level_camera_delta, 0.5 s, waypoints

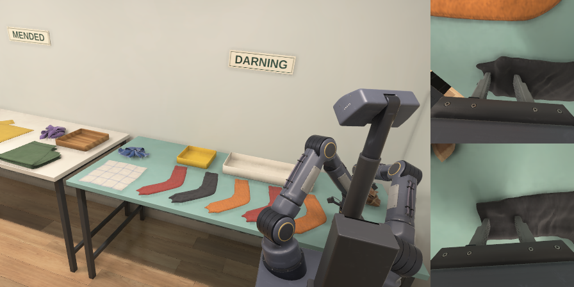R 803 846 1229, 0 100 1, -10 1 -100, 48. L 646 846 992, 0 100 0, 87 0 50, 44. Base. Camera 861, 3 40 92, 100 -8 0

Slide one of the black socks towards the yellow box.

R499503486499500500493 L511503507500500500494 B500500500
